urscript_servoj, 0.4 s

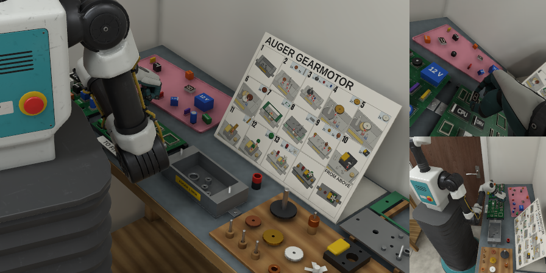R joints -8 15 115 -21 -95 71, 338 -388 54, 1 0 -100, 32 -95 0, 14, tips 15 26 124, 15 66 125, 7 44 70, -10 40 63, -22 39 56. Torso joints 447. Base. Camera -1094 127 1039, 73 -36 -58, -40 -91 6
servoj([-0.1389, 0.2611, 2.0001, -0.3678, -1.6611, 1.2401])
rq_move(219)
set_thumb([0.015, 0.026, 0.124])
set_index([0.015, 0.066, 0.125])
set_middle([0.007, 0.044, 0.070])
set_ring([-0.010, 0.040, 0.063])
set_little([-0.022, 0.039, 0.056])
set_torso([0.447])
set_base([0.000, 0.000, 0.0000])

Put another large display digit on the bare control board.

servoj([-0.1377, 0.2453, 1.9710, -0.3840, -1.6451, 1.2490])
rq_move(255)
set_thumb([0.015, 0.030, 0.124])
set_index([0.015, 0.062, 0.125])
set_middle([0.006, 0.044, 0.069])
set_ring([-0.010, 0.040, 0.062])
set_little([-0.021, 0.039, 0.056])
set_base([0.000, 0.000, -0.0001])
